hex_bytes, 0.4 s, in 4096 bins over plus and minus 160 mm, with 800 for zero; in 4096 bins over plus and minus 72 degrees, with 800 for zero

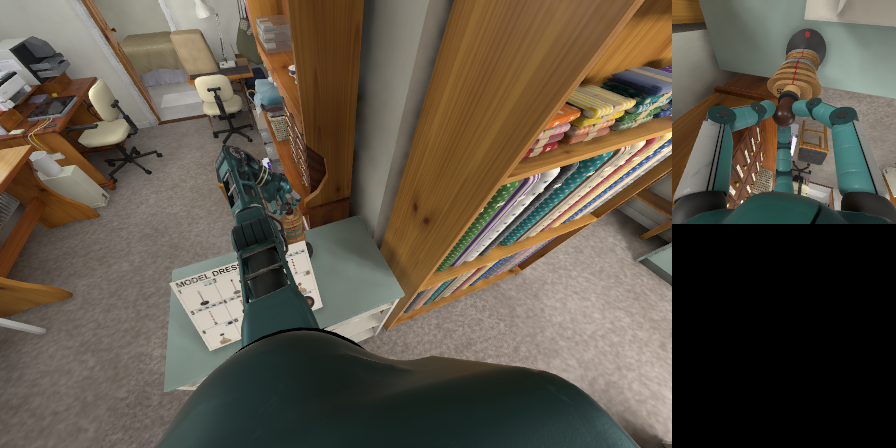R -171 579 534, 15 97 21, -99 13 9, 24, tips 0 -20 151, 17 10 151, -17 10 151. Base. Head -24 52. Camera 1682, 0 79 61, 100 0 0

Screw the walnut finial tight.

80A7F97F77C67DE722D06800799820879850834774859843800800800800800
